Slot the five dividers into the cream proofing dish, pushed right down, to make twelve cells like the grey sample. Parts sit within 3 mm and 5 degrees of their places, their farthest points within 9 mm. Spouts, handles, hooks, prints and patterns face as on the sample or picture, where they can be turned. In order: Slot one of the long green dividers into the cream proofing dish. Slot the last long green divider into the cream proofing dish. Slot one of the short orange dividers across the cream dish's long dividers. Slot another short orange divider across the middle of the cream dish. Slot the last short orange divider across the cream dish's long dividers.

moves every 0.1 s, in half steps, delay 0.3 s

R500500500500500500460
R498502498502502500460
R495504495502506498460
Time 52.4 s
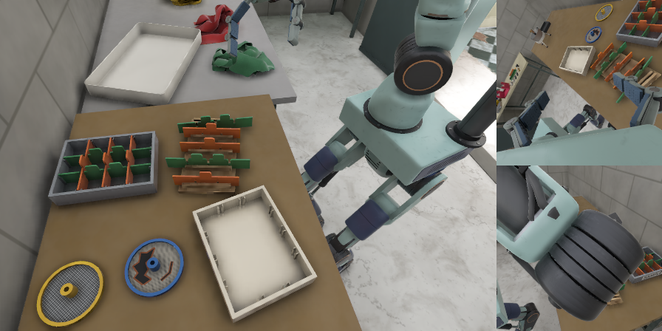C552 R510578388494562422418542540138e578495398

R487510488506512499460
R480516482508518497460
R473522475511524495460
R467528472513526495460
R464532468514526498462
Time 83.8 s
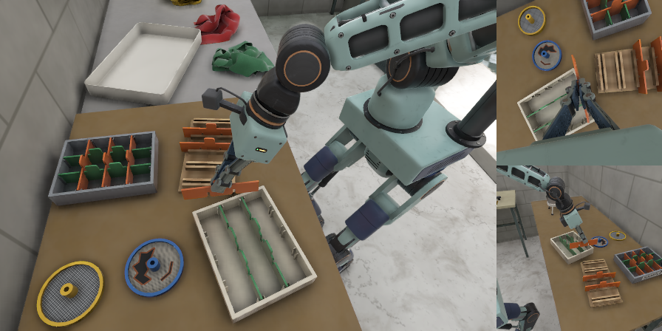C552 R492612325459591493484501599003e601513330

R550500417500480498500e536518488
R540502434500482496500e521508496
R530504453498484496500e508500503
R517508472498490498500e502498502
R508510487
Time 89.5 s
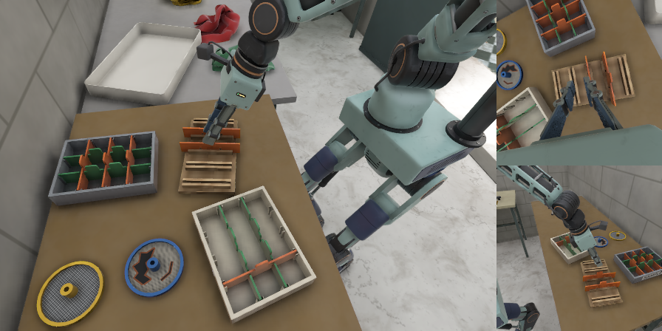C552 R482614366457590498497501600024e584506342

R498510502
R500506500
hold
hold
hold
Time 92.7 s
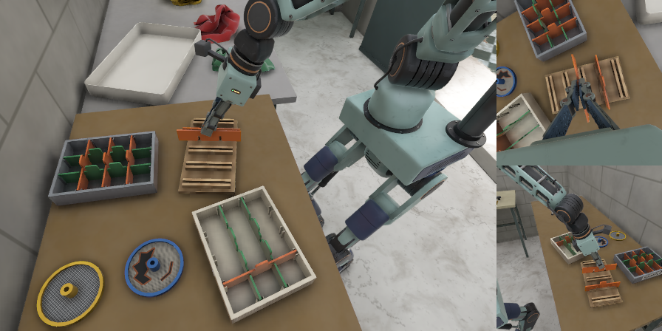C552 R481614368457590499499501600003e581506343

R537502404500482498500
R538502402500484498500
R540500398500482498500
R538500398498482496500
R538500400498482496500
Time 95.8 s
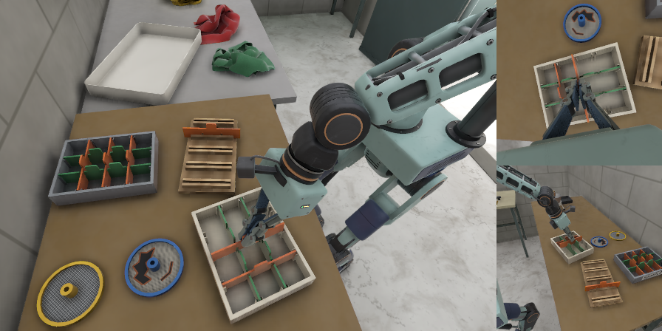C552 R505624305461591482459501591003e606515329

hold
hold
R504508500502500498510
R502502500502500498509
R498494500
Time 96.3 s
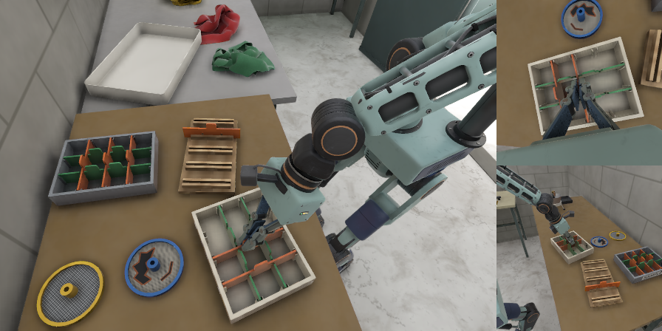C552 R505629305461590481459501591003e603515329

hold
hold
hold
hold
hold
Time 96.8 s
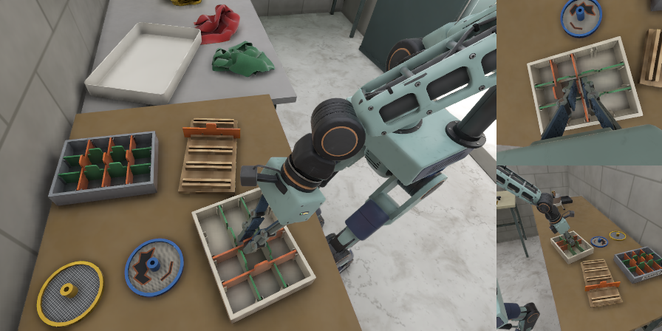C552 R505629305461590482459501591015e603515329

R500480500500500500509
R500458500
R499436508500502500500
R494430517500504500500
R488450535500508500500
R482480554500512500500
R475496574500514500500
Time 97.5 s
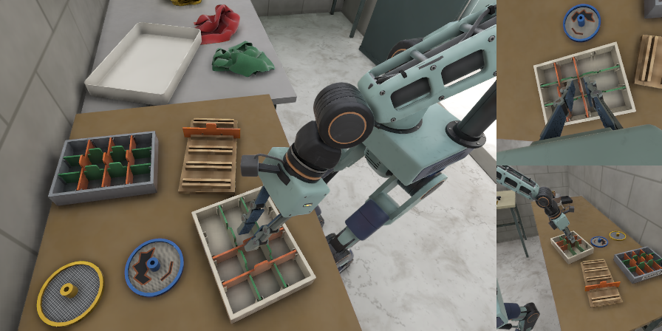C552 R505621306461590482459501591024e607513331

R471500589500514500500
R469500595500514502500
R469500597502514502500
R469500597502514500500
R468500599500514500500
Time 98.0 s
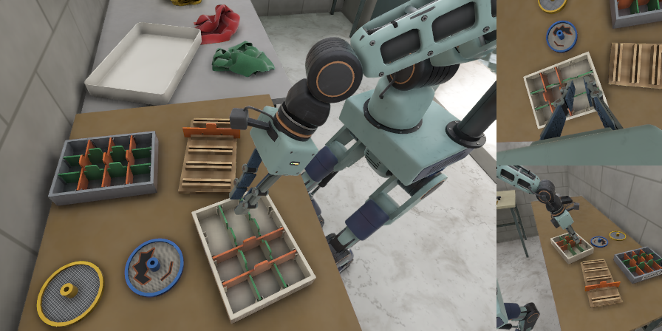C552 R500614322460590486469501595024e606509337

R468500599500514500500
R468500599502514500500
R469500597502514500500
R468500599502516500500
R469500595500516502500
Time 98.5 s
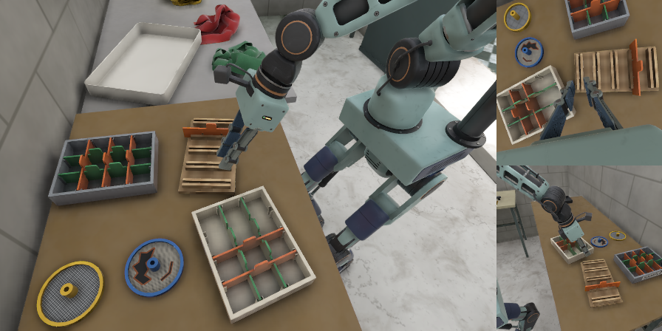C552 R492614349458590491481501598024e595504344

R472502587500514502500
R475502578502512500500
R481504560502512500500
R488508537
R494514519500504500500
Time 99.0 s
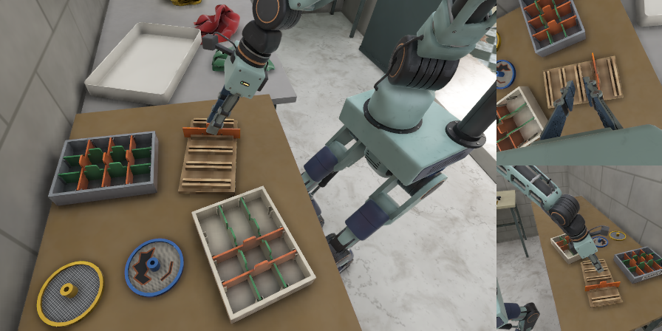C552 R484614374456590496495501600024e582502351

R497514508
R500510502502502500500
R500506500
hold
hold
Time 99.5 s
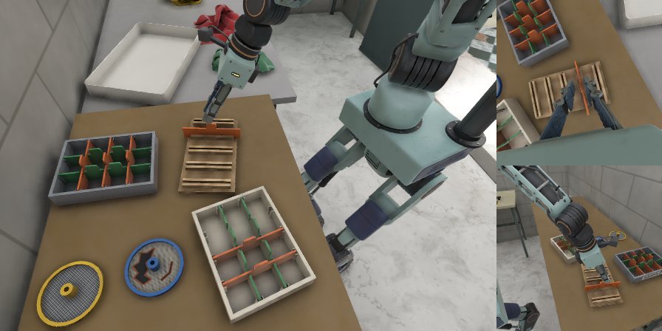C552 R481617384456590499501501600024e576503352

hold
R500516498
R498534498
R498540498
R500538498
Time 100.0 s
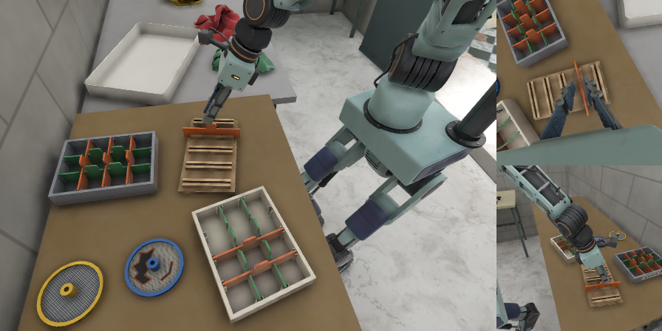C552 R481618384456590500501500600024e575504352

R502530498
R500518500
R500508500
hold
hold
